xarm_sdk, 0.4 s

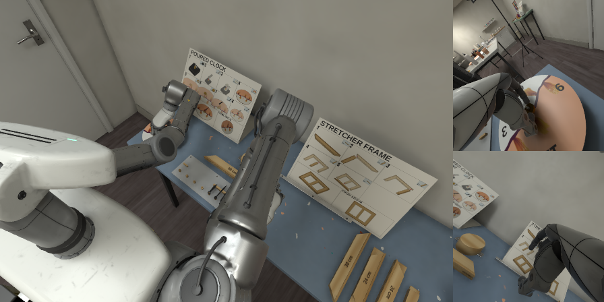R 457 -231 192, 52 -9 -85, 84 -11 53, 41, tips 12 11 130, 16 90 132, 6 47 80, -11 44 72. L 598 353 44, 0 0 -100, 96 -28 0, 11, tips 16 -31 122, 18 -70 124, 7 -47 80, -11 -44 71. Base. Camera 65 -275 1004, 50 27 -82, 47 -88 -1
right.set_servo_cartesian([457.4, -230.8, 191.8, 148.3, 1.0, 81.7])
right.set_gripper_position(339)
right.move_thumb(12.4, 11.0, 130.3)
right.move_index(16.4, 90.5, 131.8)
right.move_middle(6.3, 46.6, 80.5)
right.move_ring(-11.0, 43.6, 71.7)
left.set_servo_cartesian([597.7, 353.4, 43.6, 179.9, 0.2, 73.8])
left.set_gripper_position(90)
left.move_thumb(16.5, -31.3, 122.5)
left.move_index(18.3, -70.0, 124.0)
left.move_middle(7.0, -47.0, 79.8)
left.move_ring(-10.9, -43.5, 71.4)
base.move(0.0, 0.0, 0.0)

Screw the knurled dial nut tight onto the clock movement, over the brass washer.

right.set_servo_cartesian([457.2, -230.8, 191.9, 148.3, 1.0, 81.7])
right.set_gripper_position(338)
right.move_thumb(12.0, 11.0, 130.3)
right.move_index(16.9, 90.4, 131.4)
right.move_ring(-11.0, 43.6, 71.8)
left.set_servo_cartesian([597.9, 354.0, 43.7, 180.0, 0.2, 71.4])
left.set_gripper_position(0)
left.move_thumb(17.6, -45.0, 118.7)
left.move_index(20.3, -56.3, 118.6)
left.move_middle(7.0, -47.0, 77.8)
left.move_ring(-10.9, -43.5, 68.4)
base.move(0.0, -0.1, 0.0)
